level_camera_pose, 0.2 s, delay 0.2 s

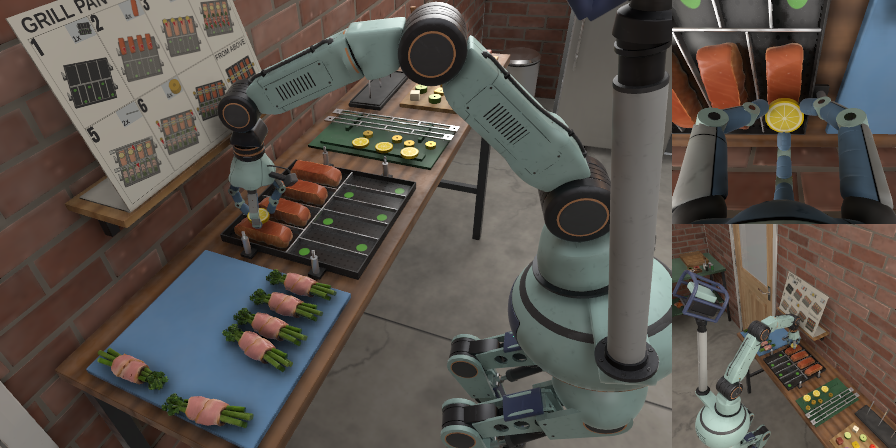R -228 621 844, -9 99 5, -83 -5 -55, 42, tips 0 -28 146, 26 14 147, -25 15 146. Base. Camera 692, -6 62 78, 100 10 0
R443655461491599505417495445042t500500500i500500500m500500500 B500500500

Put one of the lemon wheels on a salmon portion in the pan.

R443658462489599506417494445027t500505499i494496498m505496499
